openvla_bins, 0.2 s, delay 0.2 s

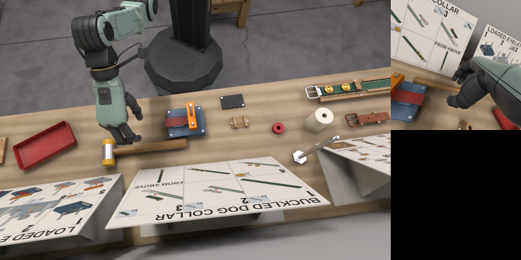R -172 -11 649, 21 40 89, -10 92 -39, 47, tips 19 24 149, 31 89 150, 8 90 150, -13 48 80. Base. Camera 708, -1 -34 -94

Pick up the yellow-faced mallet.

112 142 129 130 111 120 90 128 127 128 128 128 128 128 129 128 128 128 128 128 128 128
